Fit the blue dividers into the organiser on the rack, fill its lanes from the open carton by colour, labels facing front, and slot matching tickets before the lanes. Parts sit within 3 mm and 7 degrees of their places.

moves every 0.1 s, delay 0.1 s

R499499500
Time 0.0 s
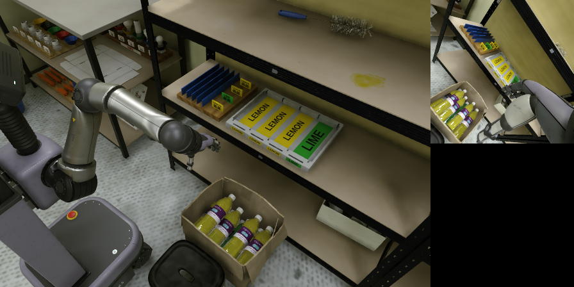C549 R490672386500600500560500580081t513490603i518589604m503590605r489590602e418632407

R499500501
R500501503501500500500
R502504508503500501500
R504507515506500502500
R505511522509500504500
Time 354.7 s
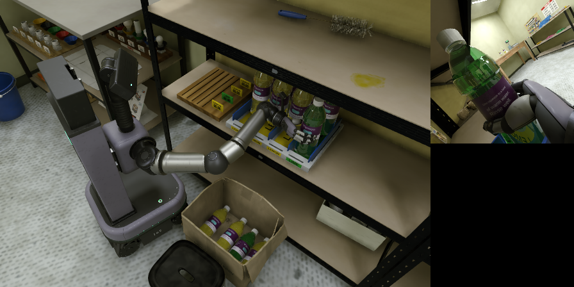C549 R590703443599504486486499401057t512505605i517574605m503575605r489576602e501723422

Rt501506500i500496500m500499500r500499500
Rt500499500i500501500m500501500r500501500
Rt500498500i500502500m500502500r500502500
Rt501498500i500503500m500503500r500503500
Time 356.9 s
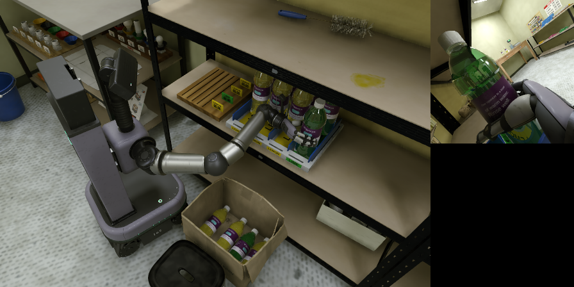C549 R591705443600502492492499400081t513489603i517589604m503590605r490590602e500725417

R499500499501480498500
R499499499501480499500
R499499499500480500500
R499499499500480500500
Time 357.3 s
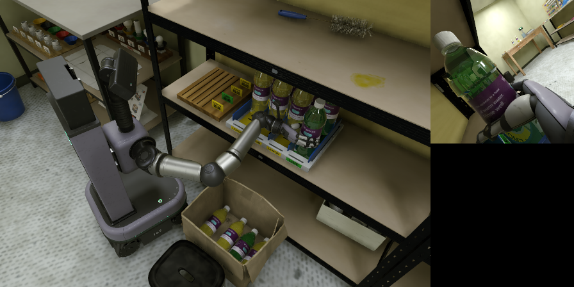C549 R591705444599500514514501401081t513489603i517589604m503590605r490590602e496727408

R499499499500479500500
R499499500500479500500
R499498499500480500500
R499499499500480500500
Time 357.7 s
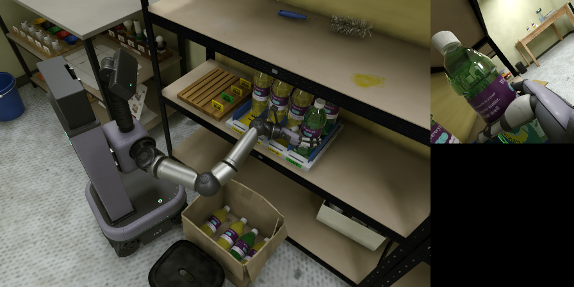C549 R591706444594500534534501406081t513489603i517589604m503590605r490590602e493730401

R499499499500480499500
R499499499500480499500
R500499499500480500500
R500498499500480500500
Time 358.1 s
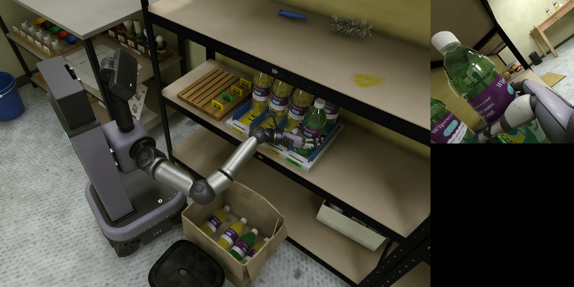C549 R590706444583500556556500417081t513489603i517589604m503590605r490590602e488733394

R500499499500480500500
R500499499500480500500
R500499500500483499500
R500498499500486499500
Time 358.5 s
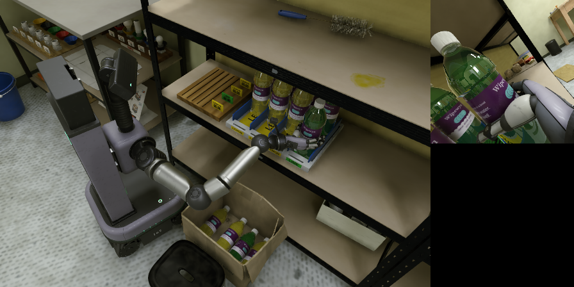C549 R590706445569501573573501431081t513489603i517589604m503590605r490590602e485735391

R499499500500488499500
R500499499500489500500
R500499500500490500500
R500499499500490500500
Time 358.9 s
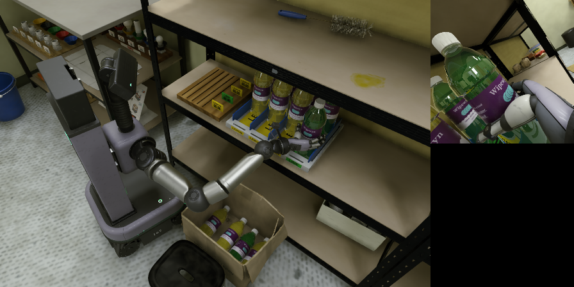C549 R590706445558500582581500442081t513489603i517589604m503590605r490590602e485736391

R500499500500490500500
R500499500500490500500
R500498500500491500500
R499498500500492500500
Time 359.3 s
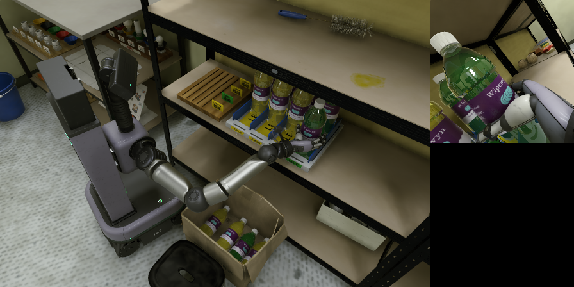C549 R590706445549500587587501451081t513489603i517589604m503590605r490590602e485735391

R499499500500493500500
R499499500500494499500
R500499501
hold
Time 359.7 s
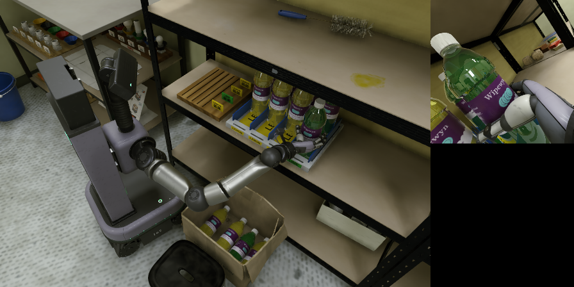C549 R590706445542500591591501458081t513489603i517589604m503590605r490590602e485735391

R500499501500499500500
R499499501
hold
hold
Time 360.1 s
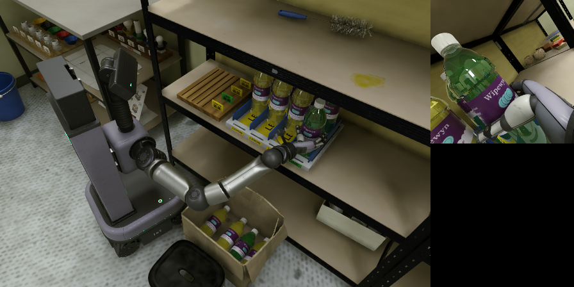C549 R590705445541500591591500459081t513489603i517589604m503590605r490590602e485735391

R499499500500498500500
R500499500500496500500
R500500500500493500500
R500499500500491500500
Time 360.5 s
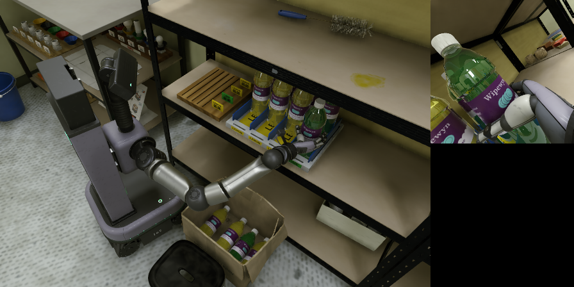C549 R590705445537500593593501463081t513489603i517589604m503590605r490590602e486735392

R500500500500490500500
R500499500500490500500
R500499501500490500500
R500498501500490499500
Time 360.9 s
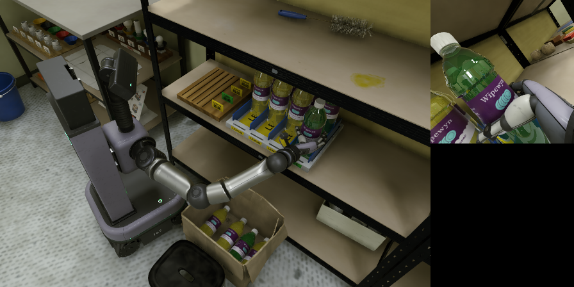C549 R590706445527500596596501473081t513489603i517589604m503590605r490590602e487734393

R500499500500490500500
R500498500500491499500t500504501i500494501m500496500r500496500
R500499501500493500500t500512501i500484501m500488500r500488500
Rt500512501
